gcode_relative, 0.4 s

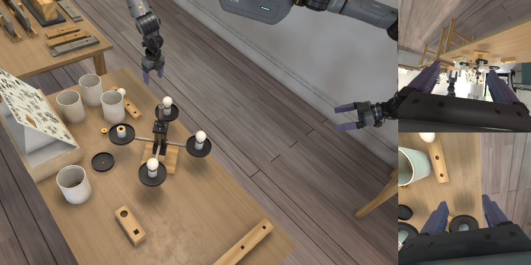R 333 -331 243, 0 0 -100, -89 46 0, 68. L 312 499 349, 7 -78 -62, 100 9 0, 94. Base. Camera 1275 128 1145, -62 -13 -77, -34 93 12

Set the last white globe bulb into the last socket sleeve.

T1 G91 G1 X-2.4 Y-96.2 Z-46.4 A0.1 B0.1 C36.4 S67.8
T2 G91 G1 X0.0 Y0.0 Z0.0 A0.0 B0.0 C0.0 S94.0
